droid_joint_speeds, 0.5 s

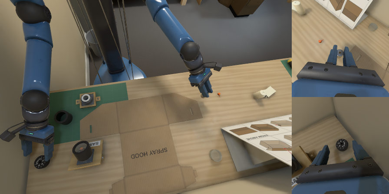R joints 12 9 72 -27 -33 -146, 623 -387 65, 68 -39 -62, -50 -87 0, 74. L joints 13 3 83 -19 -37 -155, 590 377 77, 68 36 -64, 46 -89 0, 22. Torso joints 831. Base. Camera 732 -11 649, -34 16 -93, 31 95 5

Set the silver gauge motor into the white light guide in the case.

[0.00, 0.00, -0.01, -0.01, 0.00, 0.01, 0.21, -0.44, -0.34, 0.43, 0.11, -0.13, -0.13, 1.00, 0.000, 0.000, 0.000, 0.000]
